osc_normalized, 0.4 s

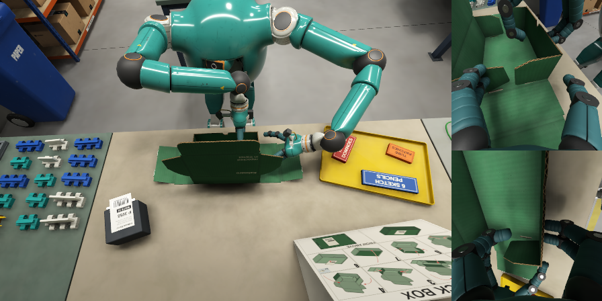R 450 62 63, 31 0 -95, -95 0 -31, 45, tips 0 -31 129, 12 31 131, -12 31 131. L 489 147 59, -17 -85 -49, -96 26 -13, 126, tips 0 71 146, 12 -73 145, -12 -71 146. Base. Camera 863 71 785, -45 -8 -89, -1 100 -9

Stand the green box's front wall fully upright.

[0.061, 0.003, -0.005, 0.000, 0.000, 0.000, 0.34, 0.000, 0.000, 0.000, 0.000, -0.006, 0.002, 0.000, -0.004, -0.006, 0.031, -0.056, 0.007, -0.002, 0.011, 0.214, -0.46, 0.000, -0.100, 0.020, 0.000, -0.007, -0.002, 0.000, 0.147, 0.042, 0.000, 0.000, 0.000]
